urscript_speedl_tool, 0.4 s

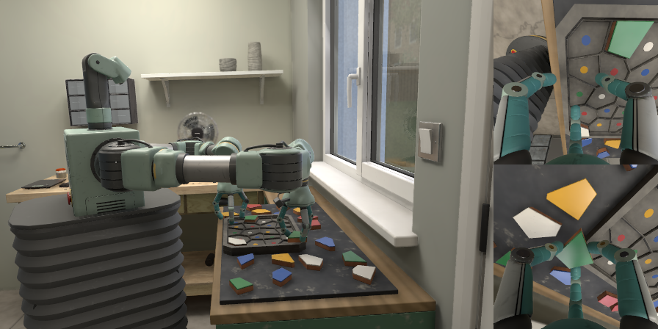R 141 379 1016, 0 100 0, -24 0 97, 42, tips 0 -30 146, 24 14 146, -25 14 146. L -68 383 1218, 0 100 0, 83 0 56, 68, tips 0 42 147, 36 -21 146, -36 -21 146. Base. Camera 456, -1 16 99, 100 4 0

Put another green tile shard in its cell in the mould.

speedl(in_tool([-0.035, 0.233, 0.001, 0.02, -0.01, -0.20]), a=5) # right
rq_move(206) # right
set_thumb([0.000, 0.000, 0.000]) # right
set_index([0.000, 0.000, 0.000]) # right
set_middle([0.000, 0.000, 0.000]) # right
speedl(in_tool([0.177, 0.087, 0.000, 0.00, 0.00, 0.27]), a=5) # left
rq_move(132) # left
set_thumb([0.000, 0.000, 0.000]) # left
set_index([0.000, 0.000, 0.000]) # left
set_middle([0.000, 0.000, 0.000]) # left
set_base([0.000, 0.000, 0.000])
